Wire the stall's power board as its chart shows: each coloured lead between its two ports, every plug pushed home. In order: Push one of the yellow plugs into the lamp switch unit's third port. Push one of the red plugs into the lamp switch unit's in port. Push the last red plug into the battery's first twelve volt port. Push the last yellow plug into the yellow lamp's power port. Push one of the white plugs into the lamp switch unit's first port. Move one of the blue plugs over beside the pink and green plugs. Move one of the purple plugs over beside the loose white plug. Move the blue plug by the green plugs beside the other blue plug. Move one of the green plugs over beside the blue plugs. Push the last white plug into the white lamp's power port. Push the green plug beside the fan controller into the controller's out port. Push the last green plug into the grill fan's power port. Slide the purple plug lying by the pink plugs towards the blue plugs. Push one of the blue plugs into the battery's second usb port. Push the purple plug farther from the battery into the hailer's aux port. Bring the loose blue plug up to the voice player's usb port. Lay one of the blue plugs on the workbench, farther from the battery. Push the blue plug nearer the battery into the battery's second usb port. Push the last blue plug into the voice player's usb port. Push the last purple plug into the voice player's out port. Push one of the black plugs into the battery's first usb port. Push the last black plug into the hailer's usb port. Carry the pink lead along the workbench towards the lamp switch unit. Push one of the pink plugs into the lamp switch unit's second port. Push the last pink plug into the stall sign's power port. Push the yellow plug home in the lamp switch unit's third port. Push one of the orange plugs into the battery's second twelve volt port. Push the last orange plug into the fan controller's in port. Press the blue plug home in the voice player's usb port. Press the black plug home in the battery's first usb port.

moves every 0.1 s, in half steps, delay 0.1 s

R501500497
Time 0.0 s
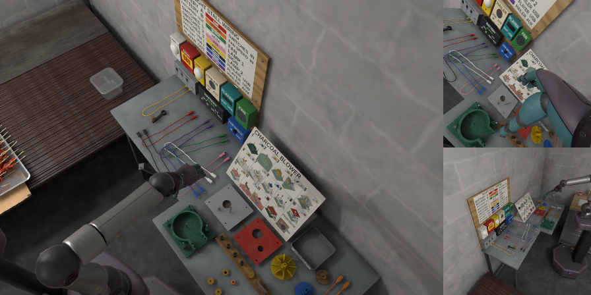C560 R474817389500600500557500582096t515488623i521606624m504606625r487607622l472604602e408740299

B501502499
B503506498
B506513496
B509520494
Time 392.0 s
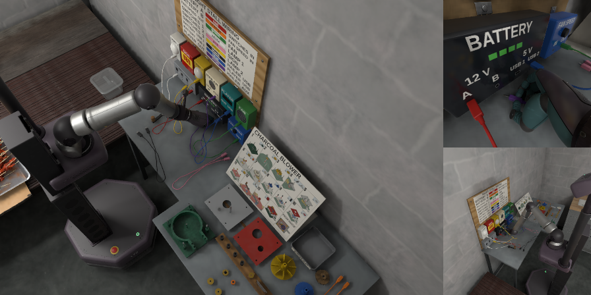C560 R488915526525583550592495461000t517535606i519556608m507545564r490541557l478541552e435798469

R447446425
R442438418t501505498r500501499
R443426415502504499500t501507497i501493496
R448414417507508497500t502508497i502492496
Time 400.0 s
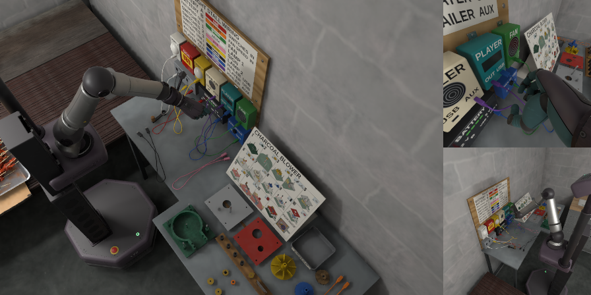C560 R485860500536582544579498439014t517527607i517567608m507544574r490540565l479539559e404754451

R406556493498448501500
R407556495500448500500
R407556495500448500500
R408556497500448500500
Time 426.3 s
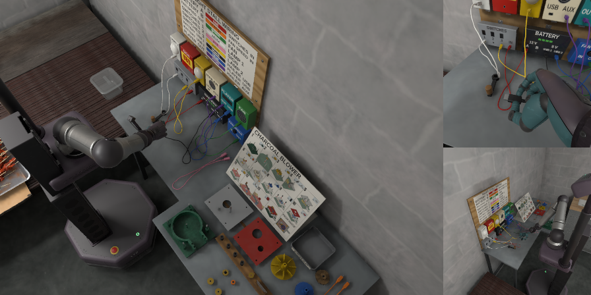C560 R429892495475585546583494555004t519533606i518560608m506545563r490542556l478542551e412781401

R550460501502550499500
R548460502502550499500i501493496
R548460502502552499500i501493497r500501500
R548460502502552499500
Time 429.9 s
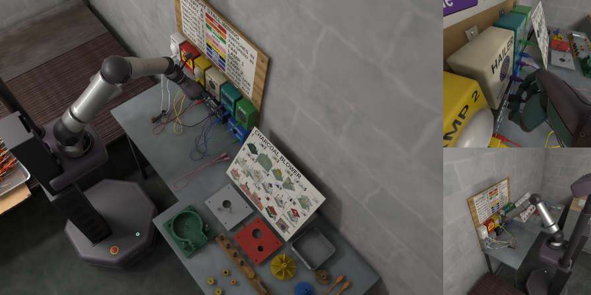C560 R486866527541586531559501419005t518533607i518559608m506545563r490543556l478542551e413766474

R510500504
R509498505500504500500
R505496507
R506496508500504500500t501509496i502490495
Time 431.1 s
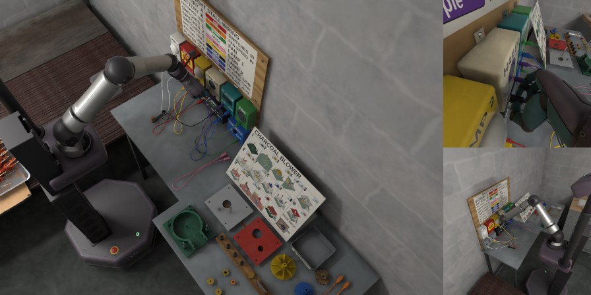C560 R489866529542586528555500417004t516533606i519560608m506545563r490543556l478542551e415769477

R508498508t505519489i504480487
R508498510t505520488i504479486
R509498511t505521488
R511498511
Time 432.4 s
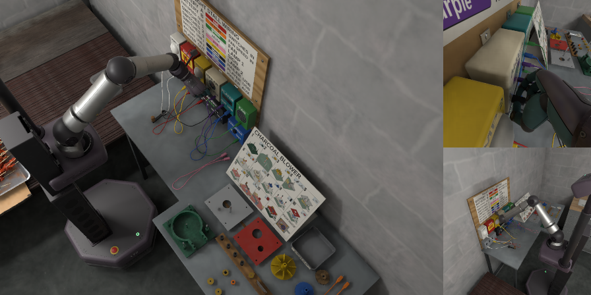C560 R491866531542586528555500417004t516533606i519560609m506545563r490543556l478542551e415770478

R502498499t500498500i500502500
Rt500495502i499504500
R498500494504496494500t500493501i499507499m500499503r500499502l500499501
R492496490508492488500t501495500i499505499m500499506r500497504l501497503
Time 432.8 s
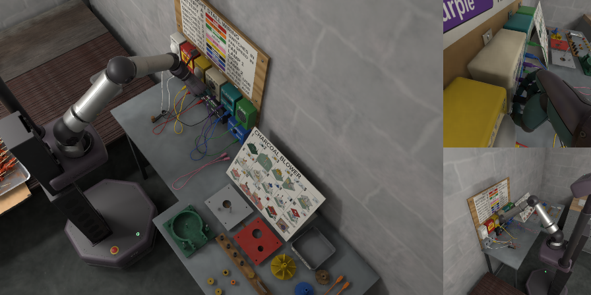C560 R491866531542586529556500417009t516530607i518563609m506545563r490543556l478542551e415770478

R482482482508492488500t501499499m500500506r500499505l500499504
R468466474m500500506r500499503l500499503
R449454456502496495500t501501500i500499500m500500505r500500502l500501504
R431450438499494498500t501501500m500499504r500500502
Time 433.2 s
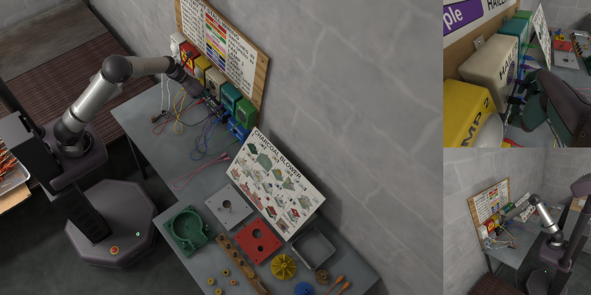C560 R488863529546582533559500419013t517527606i517567608m506544571r490541561l478540555e413766476

R415466416497488499500r500500502l501500502
R408486399495484498500r500500502l501500501
R405506392495480498500m500500501r500500502
R406514388495476498500r500500502l500499501
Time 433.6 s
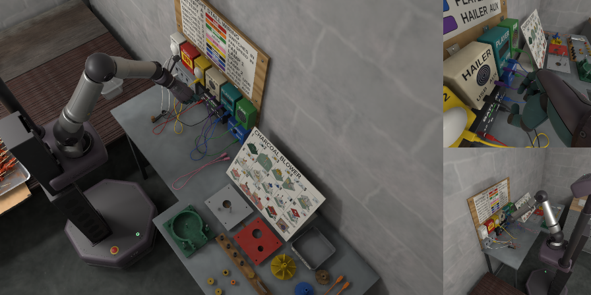C560 R476858516545582535564498423011t517528606i517566608m506543574r490541563l479540558e402756468

R412522383496474500500r500500502l500499501
R421528377494472500500e446466442
R438538372494468500500r500499501l501500501
R452546368494464500500
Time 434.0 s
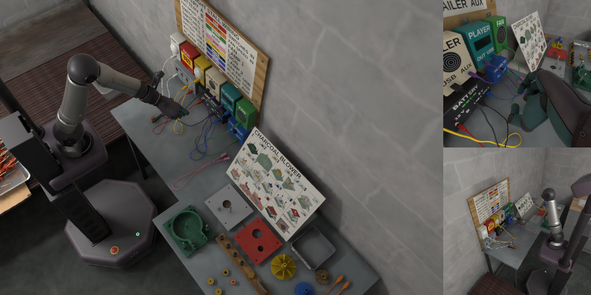C560 R463862498541583539574495433011t517528606i517566608m506543574r490541565l478539559e392748459

R465552369494462502500
R474556370495462504500
R479558370495460504500
R482560369497458503500
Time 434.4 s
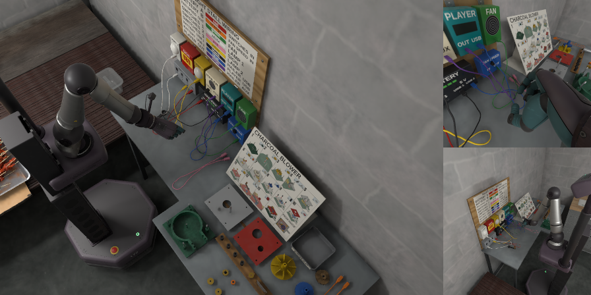C560 R457870478532584543586494449011t517528606i517566608m506543574r490540566l479539560e391748449

R482562369497458503500
R483564371496460502500e519556332
R483566371496464502500e506564333
R482572373496468500500e497570341
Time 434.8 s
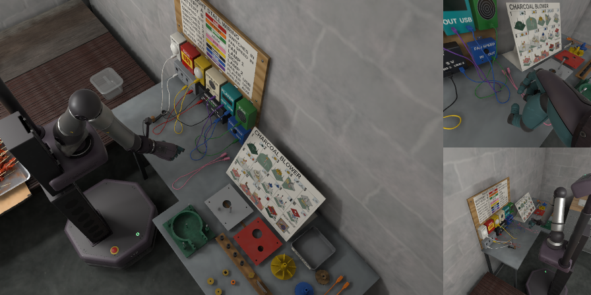C560 R455880458520586547595495469011t517528606i517566608m506543574r490540566l479539560e397754427

R482578378496476500500
R479584383496484502500
R478588390496490502500
R479590396496496502500
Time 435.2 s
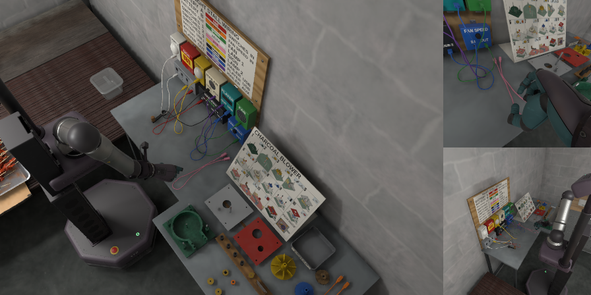C560 R452892439514587548598495481011t517528606i517566608m506543574r490540566l479539560e397765404

R479580413496498500500
R483562433496500500500
R489538459
hold
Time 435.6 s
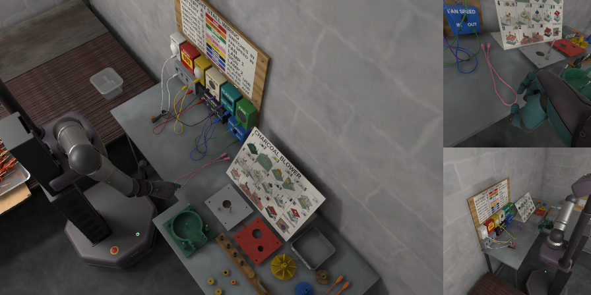C560 R449904425513588546598495483011t517528606i517566608m506543574r490540566l479539560e397777391

hold
hold
R498500501
hold
hold
hold
R499500503
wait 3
R505514517t500502499i500498499
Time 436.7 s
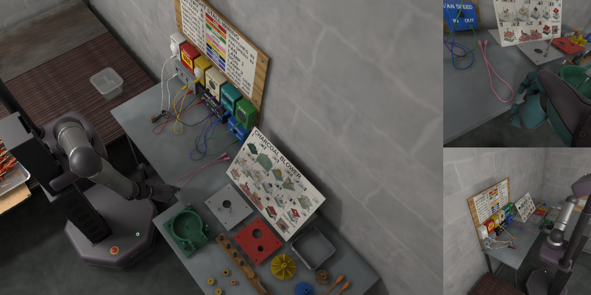C560 R449906423513588546598495482011t517528606i517566608m506543574r490540566l479539560e397779389

R509528533t501509497i502492497m500500498r500501498l500500498
R514540544t500504499i500496499m500500499r500501500l500500499
R514544544t501509497i501492497m500500498r500500498l500500498
R508544536t500498501i500499501m500500501r500500501l500500501
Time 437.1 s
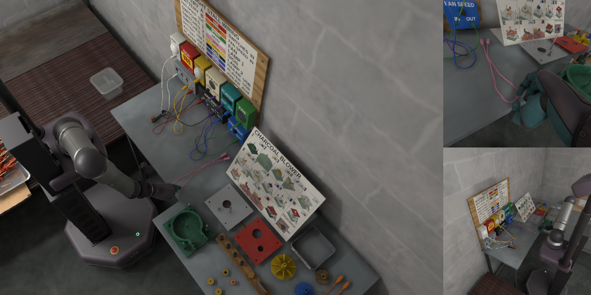C560 R450909427513588546598495482003t518534605i519561606m506543573r490541565l479539559e401782390

R506538524t499496502i499503502
R501526513
hold
hold
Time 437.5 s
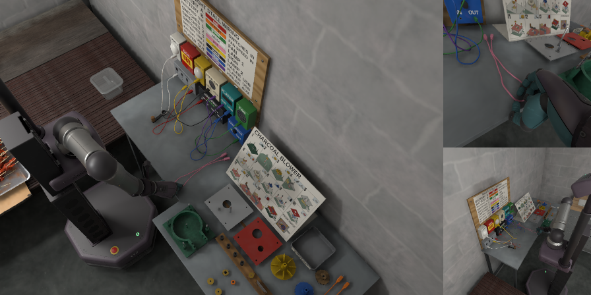C560 R452915432513588546598495482005t518532605i518562607m507543574r490540566l479539559e407788391

hold
Rt500502502i501495500
hold
Rt499503502i500495500
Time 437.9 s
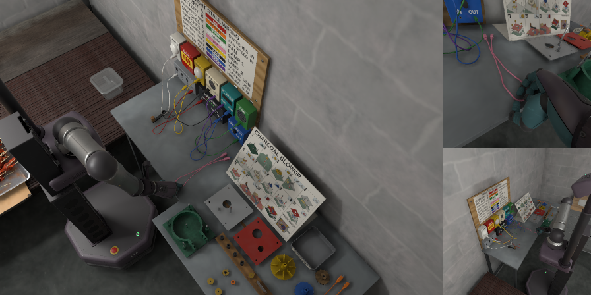C560 R451916432513588546598495482003t518534605i518560608m507543574r490541566l479539559e408788391

Ri500495500
Ri500495500
Rt499502501i501495500
Rt499500500i500498499
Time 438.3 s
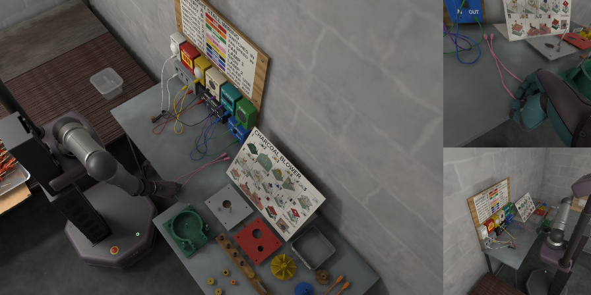C560 R451915432513588546598495482000t519536605i519554608m507543574r490541566l479539559e408788391

Rt500506498i502493496m500500498r500500498l500500498
R501506502t500512495i502489493m500500497r500500497
Rt501513494i502488492m500500497r500500497l501500497
Rt501513494m500500497r500500497
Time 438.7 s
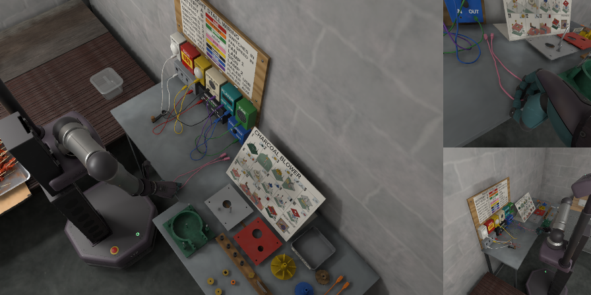C560 R451916432513588546598495482000t519538604i520551606m507543571r490540564l478539558e408788391

Ri502488492m500500497r500500497l501501498
Rt501513494m500500497r500500497l501501498
Rm500500497r500500497l500500498
Rt501514493i503487491m500500497l500500498
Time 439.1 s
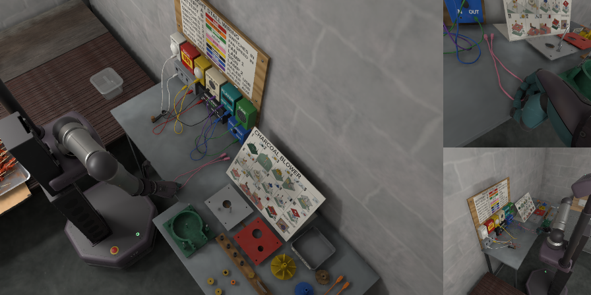C560 R451916432513588546598494482000t519538604i519551607m507543568r490540560l479540555e408788391

Rm500500497r500501497l500500498
Rl500501498
Rm500501498
R500502500r499501499l500501499
R500488500m500501499l500501499
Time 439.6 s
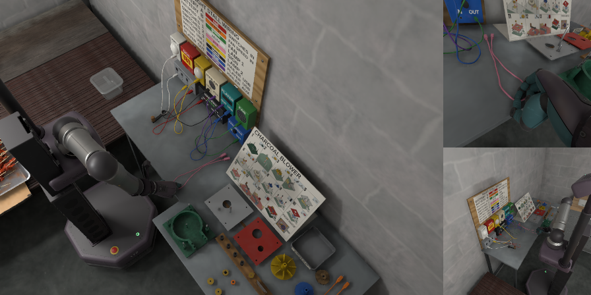C560 R451916432513588546598494482000t518538604i519550607m507544564r490541557l478541552e408788391

R500472500r500501499
R501454502t501515492r500501499
R498442501t501511495i503489493r500501499
R498442501t500506497i501493495m500501499
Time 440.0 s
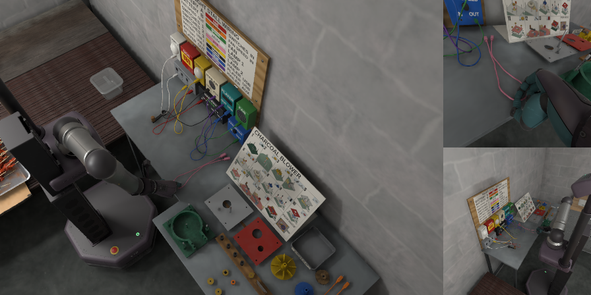C560 R452913432513588545598495482000t518539605i519551608m507545563r490542556l478542551e406785392

R498452501t500507497
R498468501
Rt500507497i497495497
R498492501t500509496i497494496m500499500
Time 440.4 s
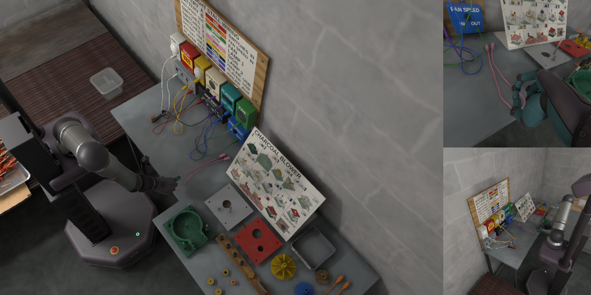C560 R452905432513588545598494482000t519540605i524548607m507546562r490543556l478542551e402778394

Rt501510495i498492495
Rt501511494i498492494
Ri501491493m500500501r500500501
Rt503512493i502489492l500500501
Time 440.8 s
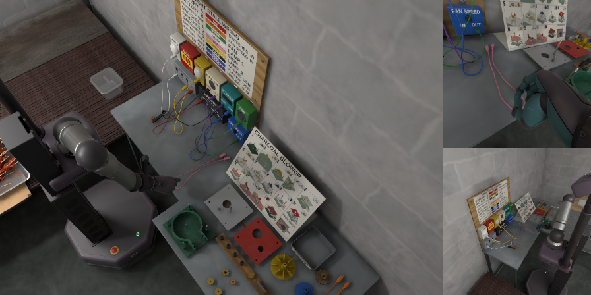C560 R452904432513588546598495482000t516541606i520550608m507545562r490543556l478542551e401777395

Rt503511493i502490492m500501500r500501500l500500499
Rt503506496i502494495m500501498r500501498l500501498
Rt502502498i501499498m500501497
Rt502500499i501500499m500499500r500500499l501500500
R499500503498502501500t501499500i500502500m500500502r500500501l500499501
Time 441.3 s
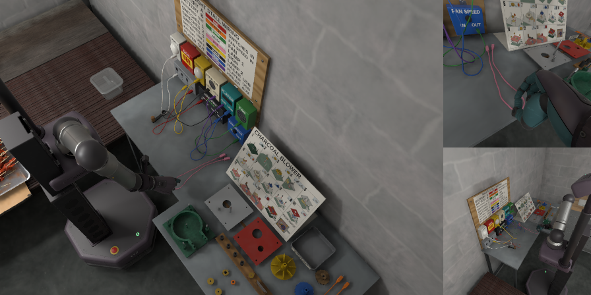C560 R452904432513588546598495482000t516541605i520551607m507546561r490544555l478543549e401777395

R497504503494506502500t501494501i500506501m500498506r500498504l501498505
R498506505491510504500t500490502i499512501m500499508r500497508l501497507
R498510505488514503500t500490502i498512500m499499510r500498509l501498505
R496510506486516504500t500494500i498507500
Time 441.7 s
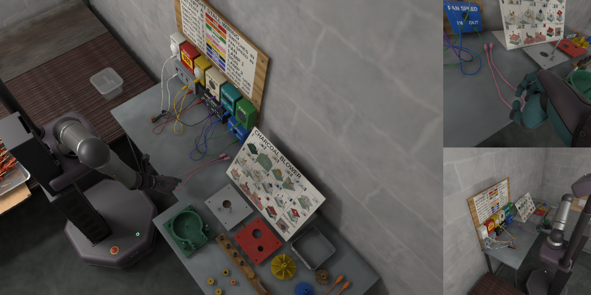C560 R452905432513589543598495479004t517533606i519560608m507544568r490541561l479540555e403776397

R495512504486516504500m500500504r500500502l500500502
R496510506485516506500t501500500r500500502
R497512503485516506500t500501500l500500502
R498510505485516506500i500499500r500500501l500500502
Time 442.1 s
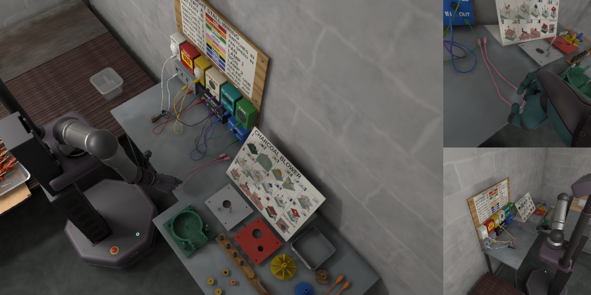C560 R451907432515593535596496471010t517529606i518565608m506544574r490540566l478539558e409775404

R497512503486516504500
R496512506486516504500
R496512506486516504500
R496512506484516504500
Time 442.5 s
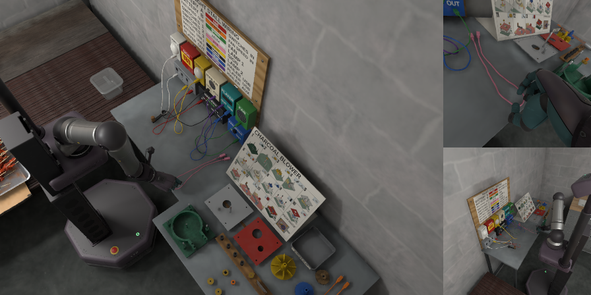C560 R451909433515595527593496463009t517530606i518564608m506544574r490540566l478539559e415775412

R498512505484516504500
R497516503487514505500
R496524502491510504500
R498530501494506502500
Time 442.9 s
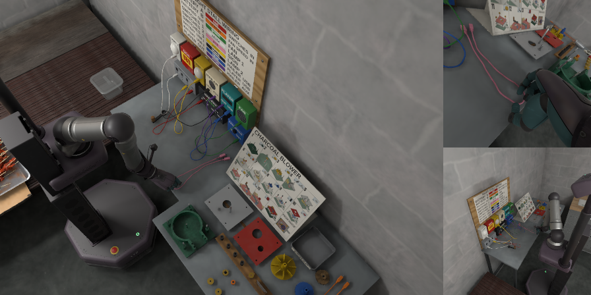C560 R451911433514597518590495456009t517530606i518564608m506544574r490540566l478539559e420776420

R498532501
R498526501
R498516501
hold
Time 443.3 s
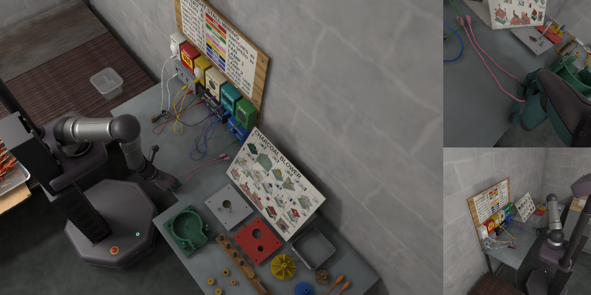C560 R451915433514598517589495455008t517530605i518564608m506544574r490540566l478539559e424781422

Rt500500501
hold
Rt500500502
hold
Rt500504502i500495500
Rt500504501
Ri501494500
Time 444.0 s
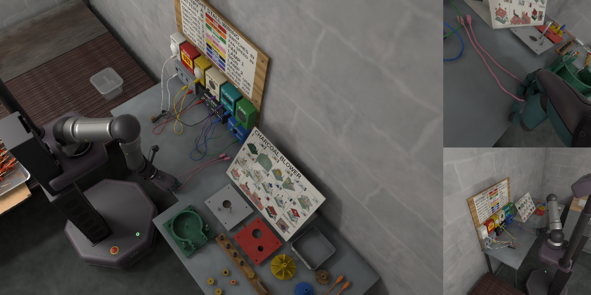C560 R450916433514598517589495455005t518532605i518561608m506544574r490540566l478539559e425781422

Ri501494500
Rt500502501i501495500
Rt500497501i501495499
Ri501495499
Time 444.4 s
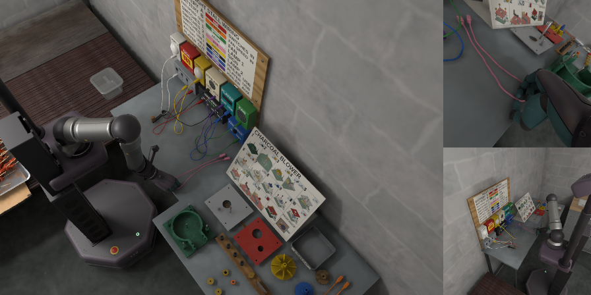C560 R451916433514598516589495455000t518535605i519555608m506544574r490540566l478539559e425781422

Ri500495499
hold
Rt500499502i500499500
Rt500504500i501497498m500500498r500500498l501500499
Rt500507498i501494496m500500497r500500497l501500497
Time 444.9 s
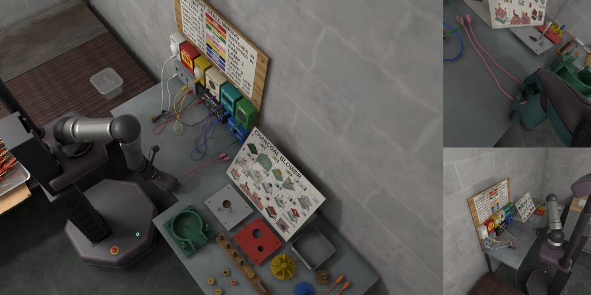C560 R451916433514598516589495455000t518534604i519550607m507544574r490540566l478539559e425781422

Rt500509497i501492495m500500497r500500497
Rm500500497r500500497l501500497
Rt500509497i500492495m500500497r500500497
Ri501491494m500500497r500500497l500500498
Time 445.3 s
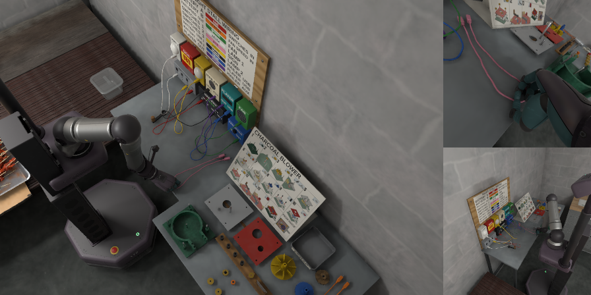C560 R451916433514598516589495455000t518536605i521549607m507544570r490540563l479539556e425781422

Rm500500497r500500497l500500498
Rm500500497l500500498
Rm500500497r500501497l500501498
Rm500500497l500501498
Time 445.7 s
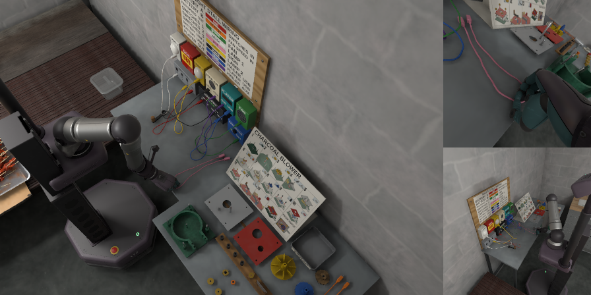C560 R451916433514598516589495455000t518536605i520549607m507544566r491540559l479539554e425781422

R499500498m500501498
R499494498m500501498r499501499l500501499
R499486498
R497478499t501509496r499501499l500501499
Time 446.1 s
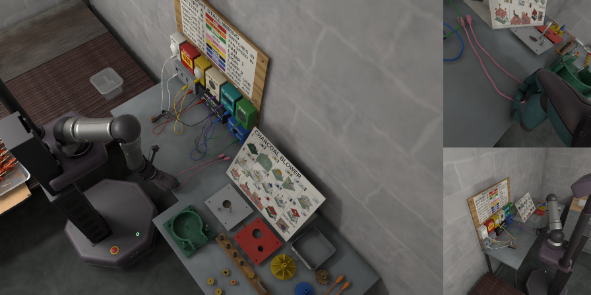C560 R451916433514598516589495455000t518536605i520549607m507545563r490541557l479541552e425781422

R498470501t501506498i502493495r500501499
R498464501t500504499i501495497
R498456501
R498448501i501495496m500500501l500500501
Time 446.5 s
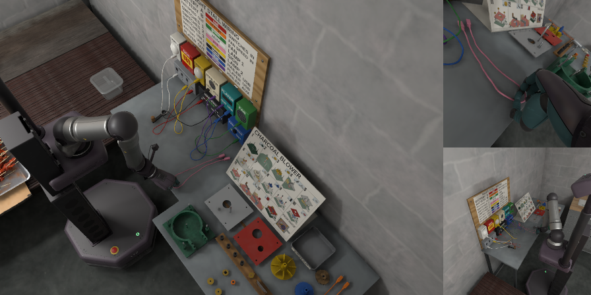C560 R451912433514598516589495455000t518536606i519549608m507545563r490542556l478542551e422777423

R497450499
Ri501494496
hold
R498494501
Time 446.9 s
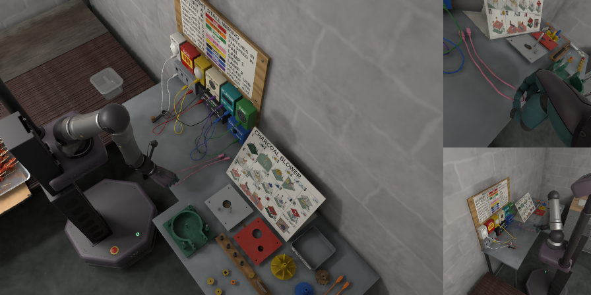C560 R451905433514598516589495455000t518537606i520549608m507545563r490543556l478542551e416769425

hold
Rt499505498r500500501
hold
R497498499505502496500
R498496496515506489500
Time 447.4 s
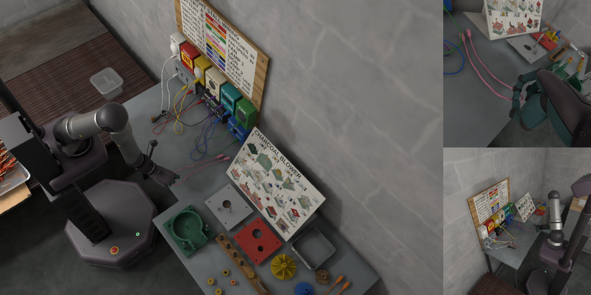C560 R451904433514598516589495455000t519536606i522548608m507545563r490542557l478542552e416768426

R498492494521506487500e482512436
R500486494e477502449
R501476491
R503468492
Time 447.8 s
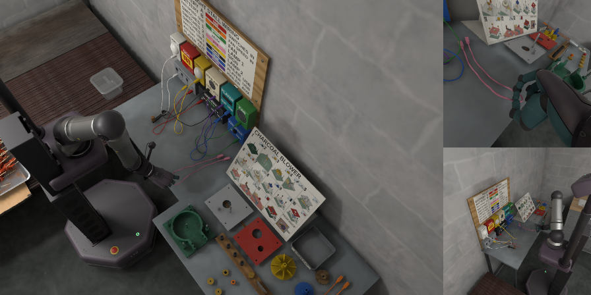C560 R451903433520595524587494452000t519536606i522548608m507545563r490542557l478542552e414770419

R504460490
R506452489
R505442487507504495500
R506432484519508488500
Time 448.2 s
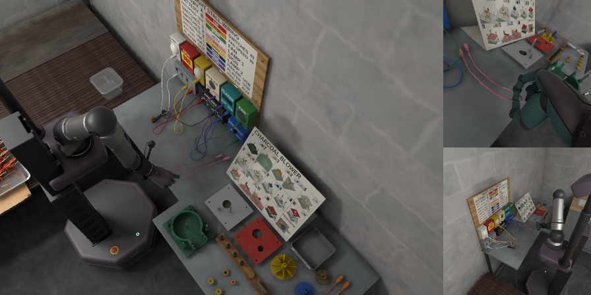C560 R452896431520595525587494452000t519536606i522548608m507545563r490542557l478542552e408765419

R505424481531510481500
R508414477538512476500
R509404479541514474500
R510394483540516472500t499506497r500500499
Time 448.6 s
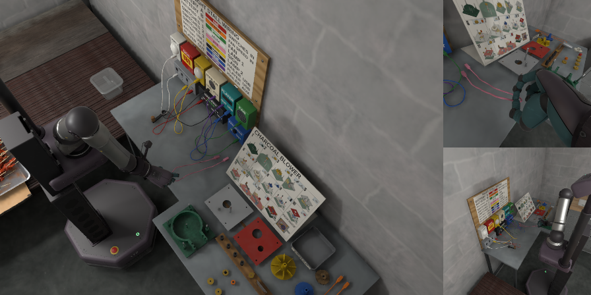C560 R454884429531587538584494446000t519536606i522548608m507545563r490542557l478542552e396758414

R509386485539516473500t499505498
R511380489535518475500t499506497e408448540
R512374493529518477500t500507497i499494495r500501500e420442579
R513370501526520478500t500508496i499493494m500500499l501500499e429440612
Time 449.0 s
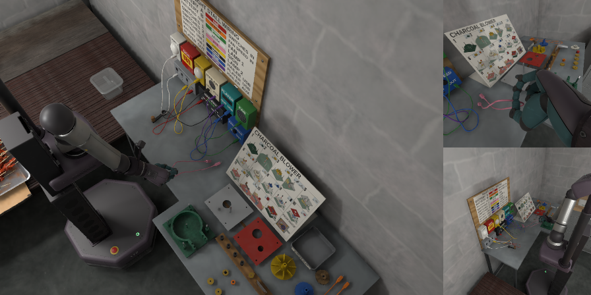C560 R456866427547573550577494437000t519536606i522548608m507545563r490542556l478542552e379752412

R512370508524520479500t500505498i500495496r500501499e430446622
R511372511524518479500e427458621
R510378513523518477500m500500501r499500500e428470612
R509384516521516478500l500500501e430480603
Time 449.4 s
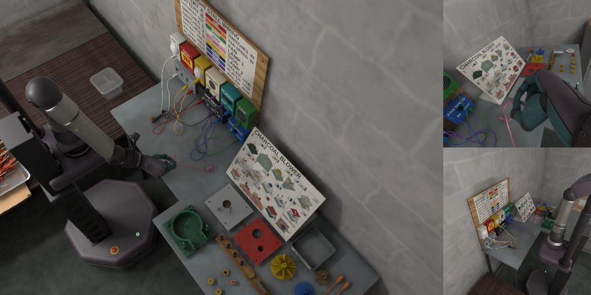C560 R459845428560560553570494428000t517536606i519549608m507545563r490543556l479542551e368743430

R508394518519514479500
R506404519518512480500
R506414519513510484500
R506422519509506490500
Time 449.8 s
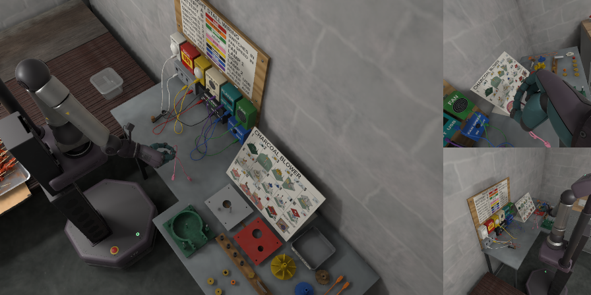C560 R460828431570548554563495423000t517536606i519549608m507545564r489543556l478542552e357740446

R505432517
R503440518
R502452514
R501460513
